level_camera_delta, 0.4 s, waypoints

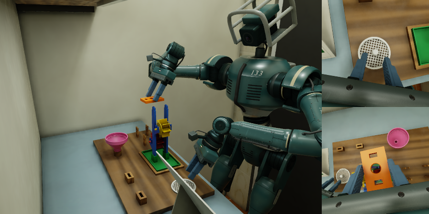R -35 278 950, -45 85 -26, -50 0 86, 51. L 107 503 746, -51 86 -3, -7 -1 100, 34. Base. Camera 588, 0 32 95, 100 0 0

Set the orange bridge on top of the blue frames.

R533505481500510500490 L500499500500500500500 B500500500
